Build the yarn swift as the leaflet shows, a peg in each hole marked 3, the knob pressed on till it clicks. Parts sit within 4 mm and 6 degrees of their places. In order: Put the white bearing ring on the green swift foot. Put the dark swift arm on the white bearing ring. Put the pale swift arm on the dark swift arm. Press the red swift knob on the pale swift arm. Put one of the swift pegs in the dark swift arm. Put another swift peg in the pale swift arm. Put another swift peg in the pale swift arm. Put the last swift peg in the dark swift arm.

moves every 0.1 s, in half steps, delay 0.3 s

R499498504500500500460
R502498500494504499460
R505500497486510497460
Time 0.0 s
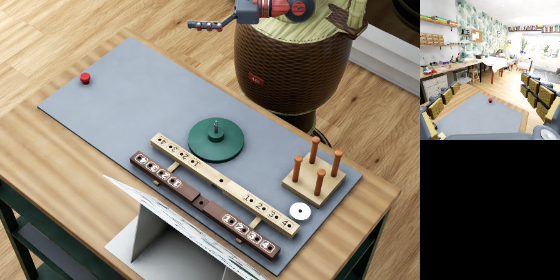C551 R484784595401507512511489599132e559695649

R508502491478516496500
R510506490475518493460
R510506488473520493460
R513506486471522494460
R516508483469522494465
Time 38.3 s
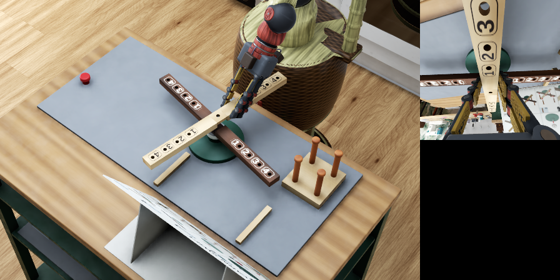C551 R512844560458583464564500423035e561724666

hold
hold
R500494502500502502500
R497496504
R493500503500502502500
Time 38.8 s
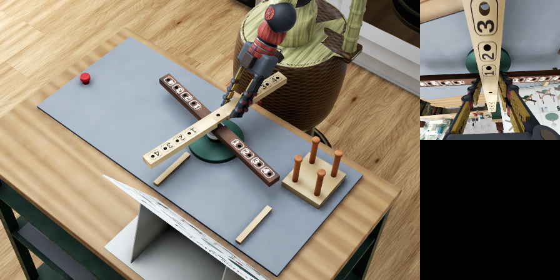C551 R512844560457583464564499423035e561724667

R491504504500502502500
R493506503
R497506504500500502500
R499506504
R501506504
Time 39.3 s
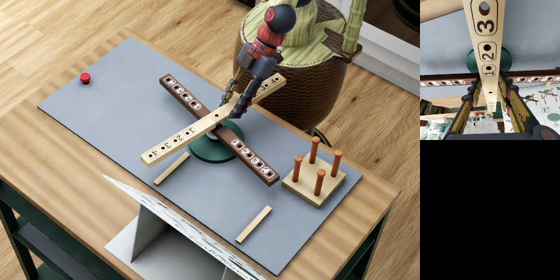C551 R511845560456583465563500422035e561725666

R501508504
R502506502
R500502500
R500498500
hold
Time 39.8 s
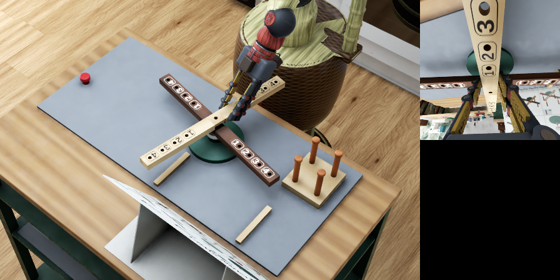C551 R511848560455582465563501422035e560726664

R499498504
R499496506
hold
R499498506
R499500504
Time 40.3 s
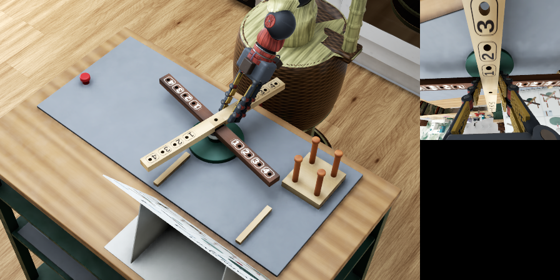C551 R511849560455582465563501422035e560726664

R500502502
R500504500
R500506500
R498504502
R499500504
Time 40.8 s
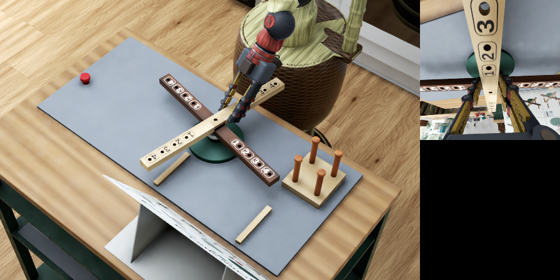C551 R510849560455582465563501422035e560727664

R501498504
hold
R503498505
hold
R501498506
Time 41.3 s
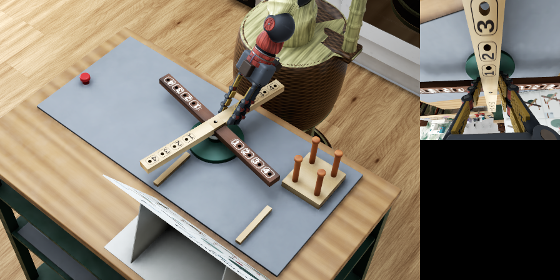C551 R510851560455582465563501422035e560727663

R497498504
R498500502
R498502502
R500504502
R500506502
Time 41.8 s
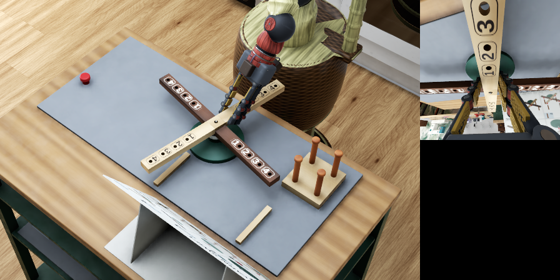C551 R511851560455582465563501422035e560727663

R500506502
hold
hold
hold
hold
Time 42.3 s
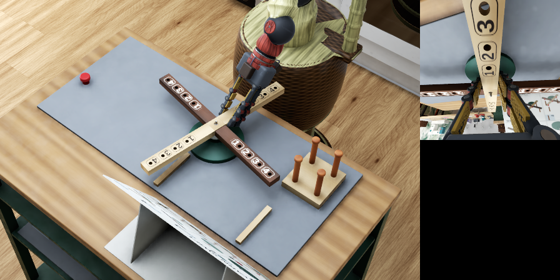C551 R511853560455582465563501422035e560728662

hold
hold
hold
hold
R500498502500500500512
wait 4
R499496504
hold
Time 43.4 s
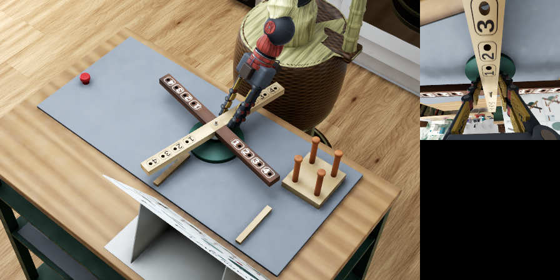C551 R511854560455582465563501422037e560728661

hold
hold
R499472504
R497448506
R484434509
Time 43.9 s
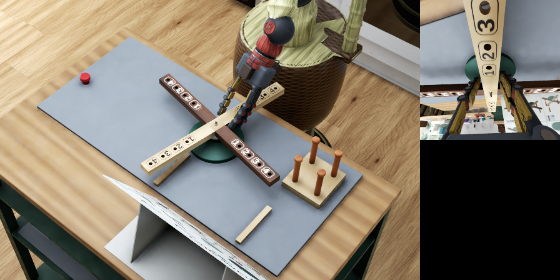C551 R510854560455582465563501422048e560728662

R464444520500502500500
R435458532500506500500
R412472542500510500496
R397486549500514502500
R392498555500516502500
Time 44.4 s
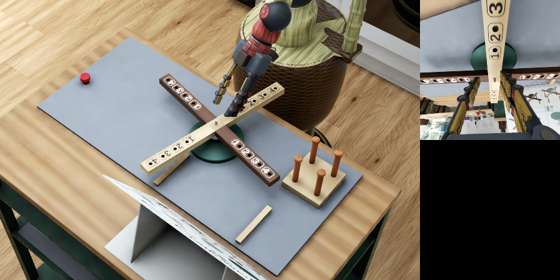C551 R506843563455582465562501422048e561724667

R392504555500518502500
R392508555500518502500
R392512555499518504500
R391516557499518504500
R394518555499518504500
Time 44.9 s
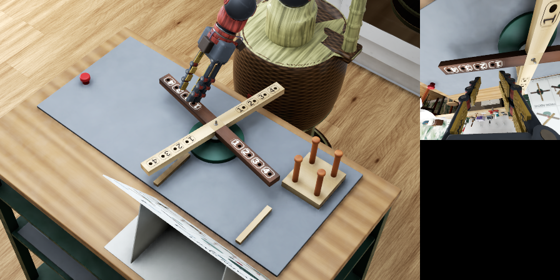C551 R480841574452582470552500415044e561722665

R394518555502518502500
R392518555502518502500
R392518555500518502500
R394520555499518504500
R394518553499518504500
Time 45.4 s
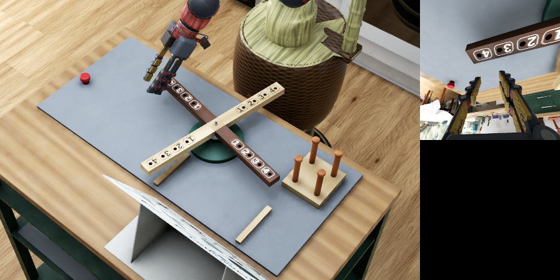C551 R454846587447582477540500408044e552723657

R394516553499518504500
R396516553500518502500
R398518552500516502500
R405516547502514502500
R417512541
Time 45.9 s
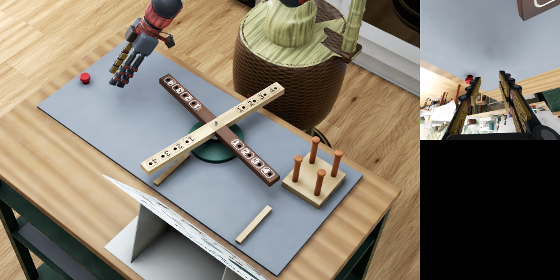C551 R427852599444581485526499403044e536727651

R432508534500504502500
R450506525500502502500
R466502518
R482498509
hold
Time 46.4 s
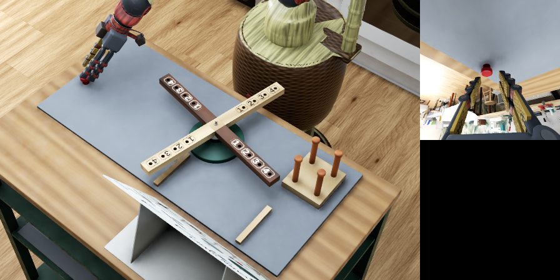C551 R405856610443581489518499402044e520731648

hold
hold
hold
hold
R504496499e493498495
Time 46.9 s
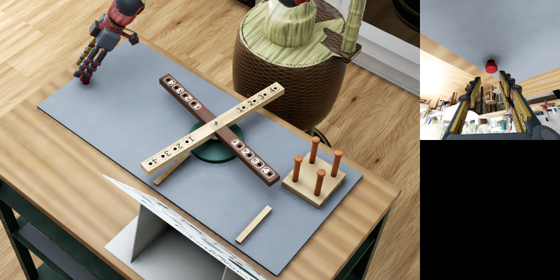C551 R402857611442581489518500402044e516733648

R507496497e493498495
hold
hold
hold
hold
R504514499
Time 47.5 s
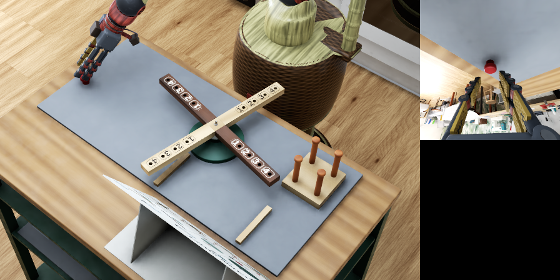C551 R402857611442581490518500402044e516732647

R505532497
R507538497
R502526498
R504512501
hold
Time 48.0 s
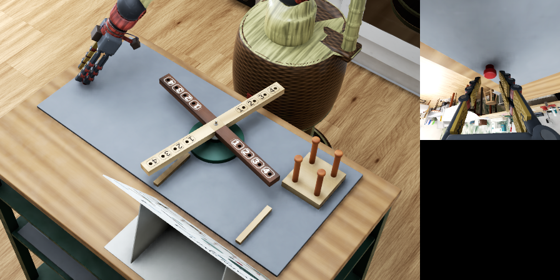C551 R402862610443581490518500402044e515734647

hold
R502496500500500502478
hold
hold
hold
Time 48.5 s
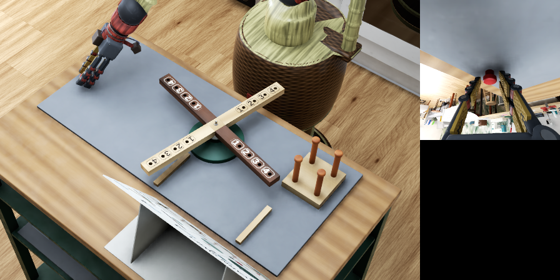C551 R403864610442581489518500402044e515738647

hold
hold
hold
hold
hold
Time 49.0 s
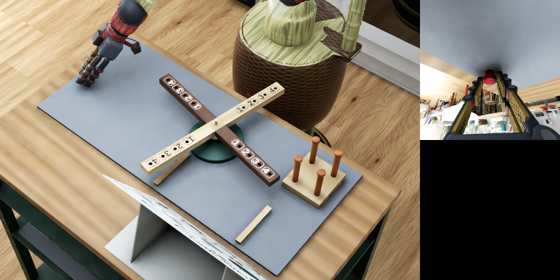C551 R403864610442581489518500402031e515738647

hold
R511476496
R523456488500498500500
R546442474500496500500
R571450461500492498500
R589456448500488500500
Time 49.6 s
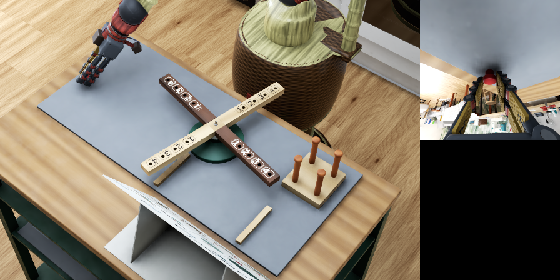C551 R403862610442580489518500402030e516738647

R601464442500482500500
R603470438500478500500
R605474439500476498500
R603476438498476498500
R603478438498476498500
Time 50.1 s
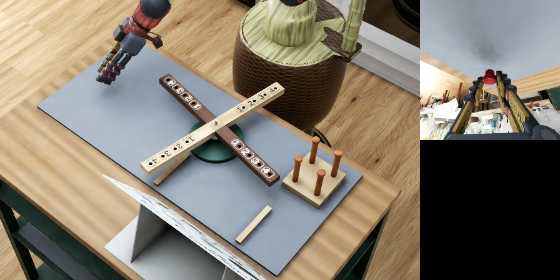C551 R423851599442580484527500404030e531729649

R603478438498476498500
R605478439500476498500
R605478439500476498500
R605478439498476498500
R605478439498476498500
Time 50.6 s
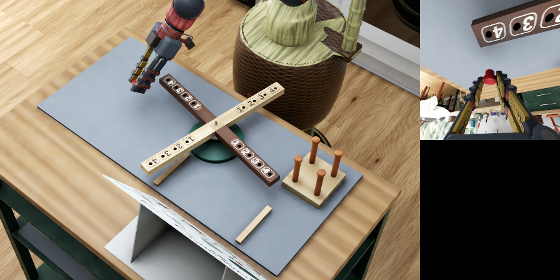C551 R448845584447580473546500411030e546724653

R605478439498476498500
R605478439500476498500
R603478438498476498500
R601482442498480498500
R596488447499484496500
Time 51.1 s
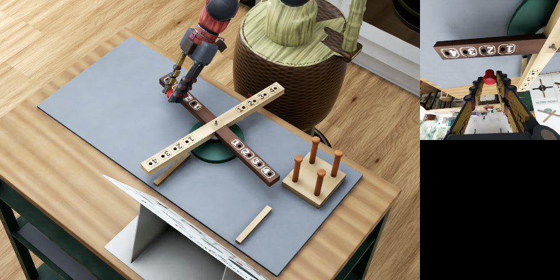C551 R474840569453580463562501421030e556721660

R584494455500488498500
R568502462
R546512474498496498500
R525518486
R509514496
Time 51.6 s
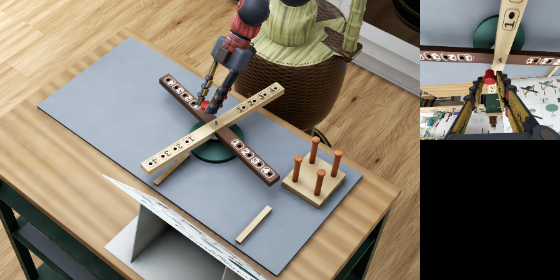C551 R496837556458580458572501430030e560721663

hold
hold
hold
hold
hold
